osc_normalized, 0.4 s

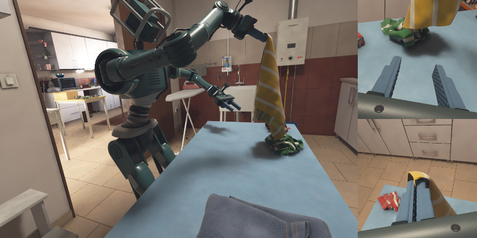R 584 69 1279, 78 38 -50, 43 -90 0, 2. L 454 235 950, 72 -56 -41, -61 -80 3, 46. Base. Camera 579 -784 1172, -41 88 -25, 91 41 -8

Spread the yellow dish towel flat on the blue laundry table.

[0.018, 0.028, 0.002, 0.000, 0.000, 0.000, 0.99, 0.011, -0.003, -0.006, -0.011, -0.047, -0.049, 0.16, 0.000, 0.000, 0.000]
